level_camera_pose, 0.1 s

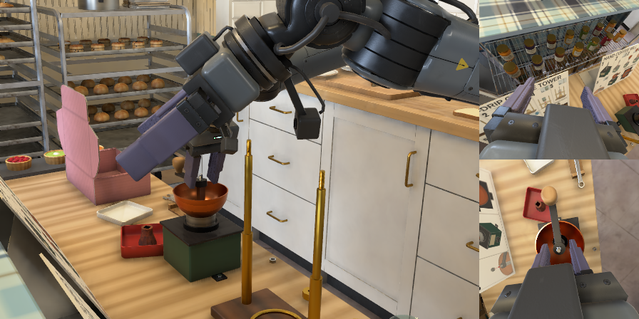R -69 378 1058, -18 95 27, 83 0 56, 40. L -88 160 541, -76 64 1, 2 0 100, 94. Base. Camera 564, 0 31 95, 100 -1 0
R483595515482595527583500556040 L478540385424564501502500600094 B500500500

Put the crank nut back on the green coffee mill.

R484589515481595526581500558024
